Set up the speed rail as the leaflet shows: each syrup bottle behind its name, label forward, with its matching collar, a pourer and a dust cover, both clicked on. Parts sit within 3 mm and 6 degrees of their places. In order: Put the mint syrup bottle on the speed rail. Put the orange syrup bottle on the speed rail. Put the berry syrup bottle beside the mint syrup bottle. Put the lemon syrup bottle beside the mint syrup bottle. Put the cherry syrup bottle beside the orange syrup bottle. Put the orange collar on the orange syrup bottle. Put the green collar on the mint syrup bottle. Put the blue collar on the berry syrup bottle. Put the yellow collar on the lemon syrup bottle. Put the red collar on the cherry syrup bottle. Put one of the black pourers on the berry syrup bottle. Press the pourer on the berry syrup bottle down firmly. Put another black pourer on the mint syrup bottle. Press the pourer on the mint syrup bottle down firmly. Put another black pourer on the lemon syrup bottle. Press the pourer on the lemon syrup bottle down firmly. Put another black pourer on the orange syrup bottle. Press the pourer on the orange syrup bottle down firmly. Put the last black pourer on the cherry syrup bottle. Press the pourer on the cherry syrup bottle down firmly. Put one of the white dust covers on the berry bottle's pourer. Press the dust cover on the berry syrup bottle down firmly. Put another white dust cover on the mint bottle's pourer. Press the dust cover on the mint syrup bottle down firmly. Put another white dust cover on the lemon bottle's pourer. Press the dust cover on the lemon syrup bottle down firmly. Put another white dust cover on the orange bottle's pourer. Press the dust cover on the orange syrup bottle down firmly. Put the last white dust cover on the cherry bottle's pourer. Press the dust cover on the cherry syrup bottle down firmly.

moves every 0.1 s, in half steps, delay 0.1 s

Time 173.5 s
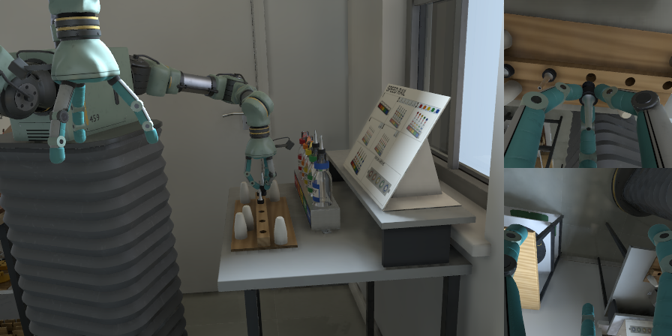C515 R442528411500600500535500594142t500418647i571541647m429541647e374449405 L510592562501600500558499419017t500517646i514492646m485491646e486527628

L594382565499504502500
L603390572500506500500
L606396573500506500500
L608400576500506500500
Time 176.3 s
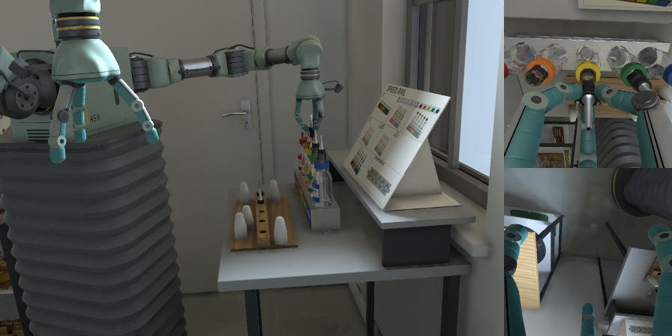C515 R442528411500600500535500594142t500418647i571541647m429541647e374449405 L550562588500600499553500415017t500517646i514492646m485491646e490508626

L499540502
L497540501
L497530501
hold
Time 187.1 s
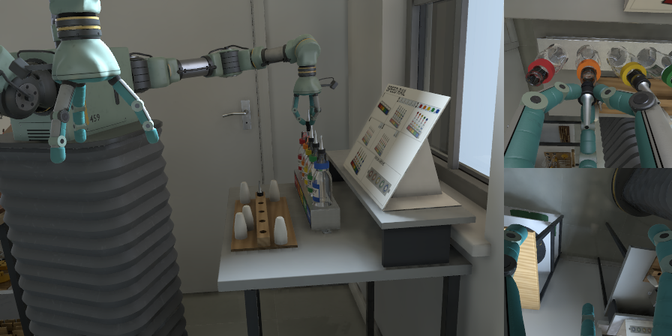C515 R442528411500600500535500594142t500418647i571541647m429541647e374449405 L550560610500600500553500415017t500516646i515491647m485492646e484508634

L495536496
L496538499
L496542501
L497536501
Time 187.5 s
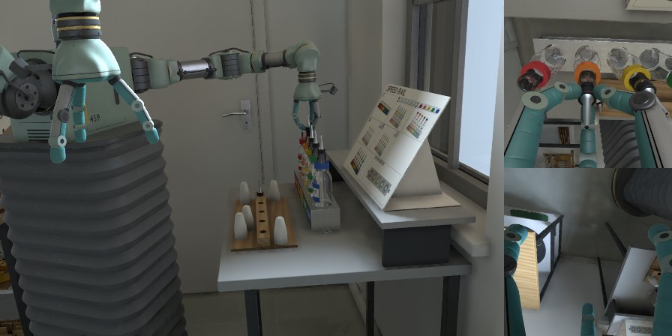C515 R442528411500600500535500594142t500418647i571541647m429541647e374449405 L550566609500600500553500415017t500516646i515491647m485492646e484511634

L496524499
hold
hold
hold
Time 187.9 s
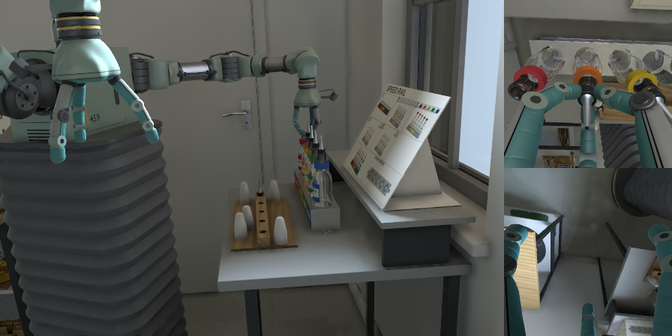C515 R442528411500600500535500594142t500418647i571541647m429541647e374449405 L550569609500600500553500415017t500516646i515491646m486492646e484512634

hold
Lt500492496i489508494m510505495
Lt500497499i496503499m504502499
Lt500501500i501500500m499500500
Lt500502500i502499500m498499500
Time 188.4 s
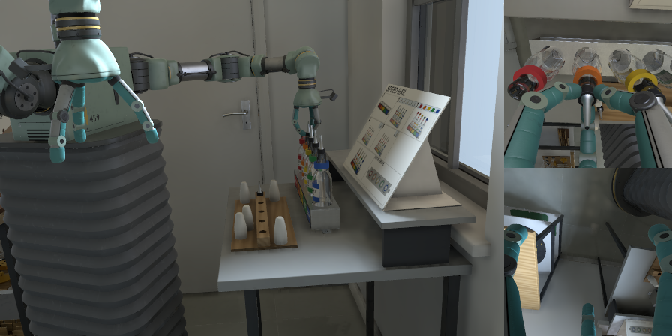C515 R442528411500600500535500594142t500418647i571541647m429541647e374449405 L550569609500600500553500415018t500516646i516491647m485491646e484512634

L497504501t500503500i502498500m497499500
Lt500504500i503498500m496498500
Lt500512500i510494500m490494500
Lt500515500i512493500m487493500
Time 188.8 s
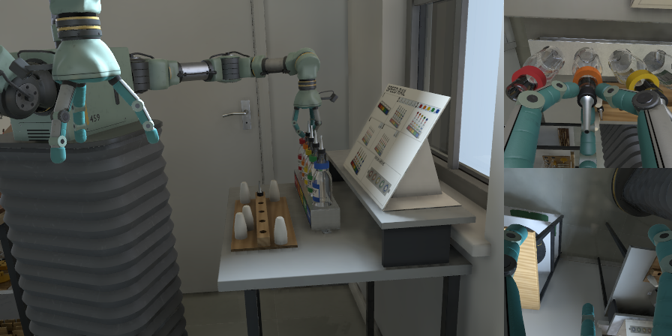C515 R442528411500600500535500594142t500418647i571541647m429541647e374449405 L550570609500600500553500415026t500521647i519489647m482489646e484512634

Lt500512500
hold
hold
L498496499m499499500
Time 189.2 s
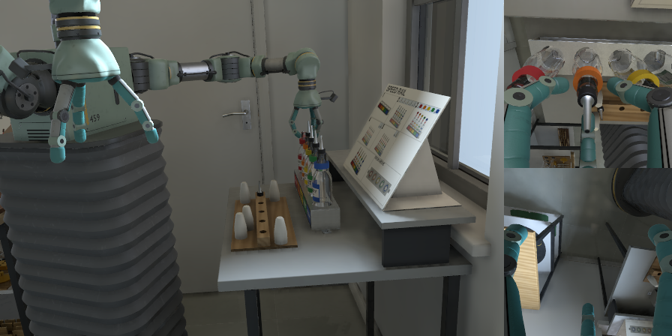C515 R442528411500600500535500594142t500418647i571541647m429541647e374449405 L550570609500600500553500415053t500535647i530482647m470483646e484512634

L498498499
L498510499
L496528499
L496548499
L496562499
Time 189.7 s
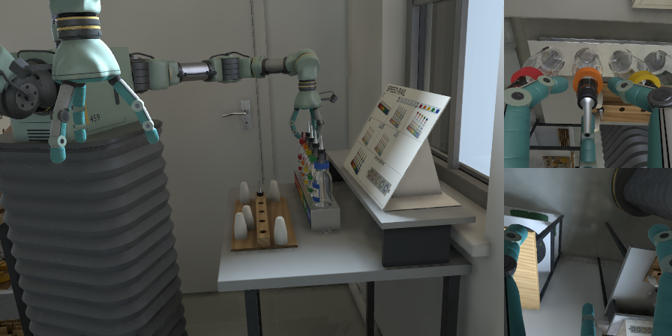C515 R442528411500600500535500594142t500418647i571541647m429541647e374449405 L550573609500600500553500415054t500535647i530482647m470483646e484514634

L498564499
L498558499
L497550501
L496540499
